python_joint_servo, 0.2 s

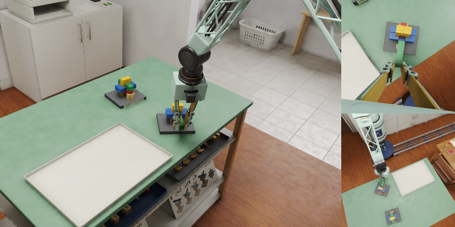R joints 9 47 105 -12 22 -137, 820 -147 97, 10 -9 -99, -66 -75 0, 22. Torso joints 164. Camera 215 751 890, 49 -66 -57, -76 -64 9
arm.servo_j([0.152, 0.814, 1.837, -0.205, 0.382, -2.385])
arm.gripper.move(0.022)
torso.move(0.164)

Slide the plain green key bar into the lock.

arm.servo_j([0.156, 0.817, 1.827, -0.200, 0.387, -2.394])
arm.gripper.move(0.013)
